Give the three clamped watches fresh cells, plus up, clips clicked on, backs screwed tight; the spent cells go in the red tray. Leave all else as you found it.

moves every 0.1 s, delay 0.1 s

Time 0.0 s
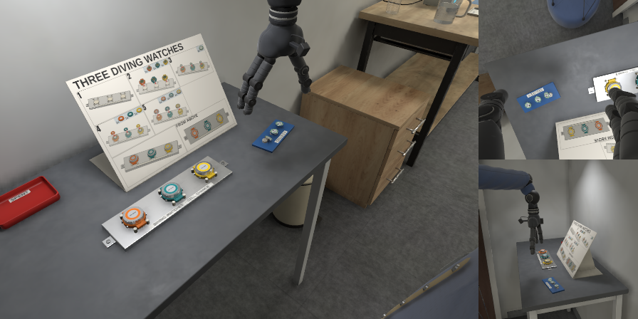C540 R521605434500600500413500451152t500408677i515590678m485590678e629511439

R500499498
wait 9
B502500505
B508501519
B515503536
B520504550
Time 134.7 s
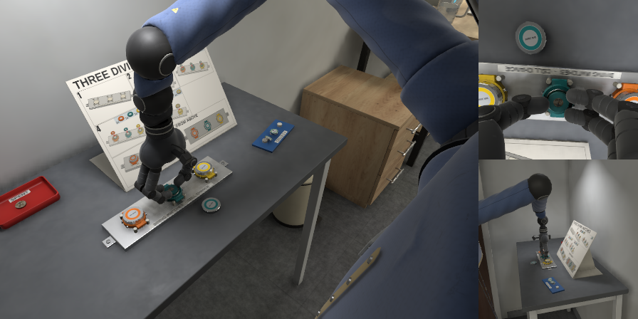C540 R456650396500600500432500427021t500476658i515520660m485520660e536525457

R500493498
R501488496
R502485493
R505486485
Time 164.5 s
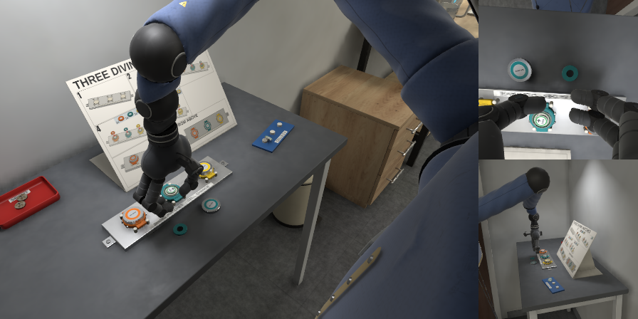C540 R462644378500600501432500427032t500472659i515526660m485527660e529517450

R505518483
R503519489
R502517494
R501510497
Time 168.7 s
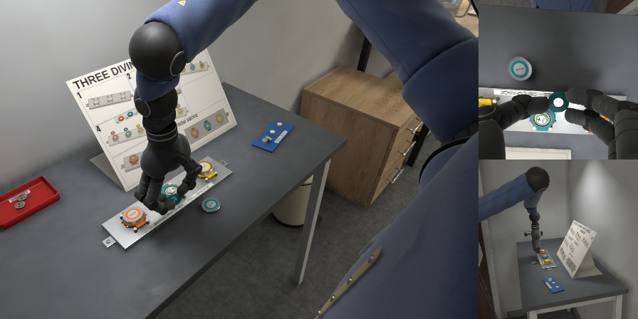C540 R459644386500600500432500427021t500476659i515520661m485520660e534518453

R490504530
R493506519e504505504
R496507509
R498505502
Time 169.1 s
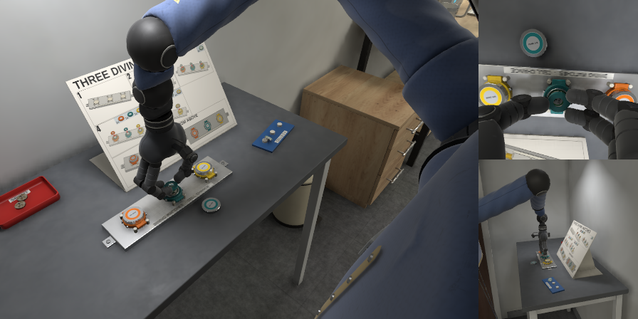C540 R456646396500600500432500427021t500476659i515520661m485520660e537520456

R500503500
hold
hold
R500499498
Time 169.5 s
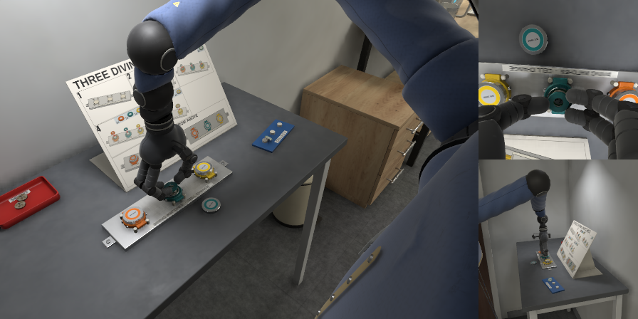C540 R456647396500600500432500427021t500476659i515520661m485520660e537521456

hold
hold
hold
R500499498
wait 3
R499501499
R499504499
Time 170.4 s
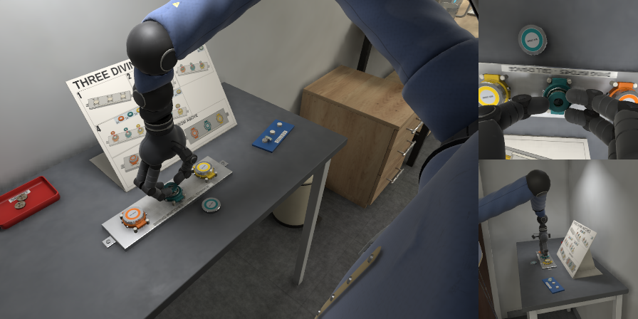C540 R456648396500600500432500427021t500476659i515520661m485520660e536521456

R500504499
R500503498
R499501498
hold
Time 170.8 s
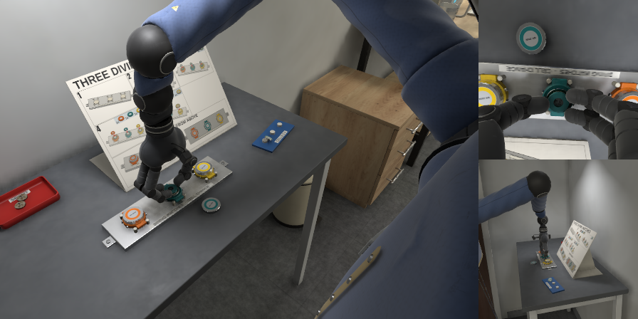C540 R456650396500600500432500427021t500476659i515520660m485520660e536522456

R499499498
R500499497
R501499497
R502499498
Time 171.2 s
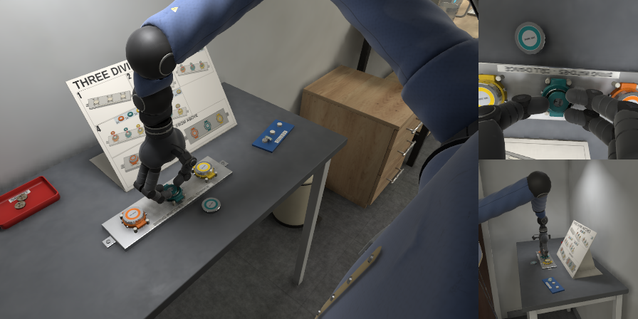C540 R456650396500600500432500427021t500476659i515520660m485520660e535522456

R502499499
R502499500
R501500500
R500500500
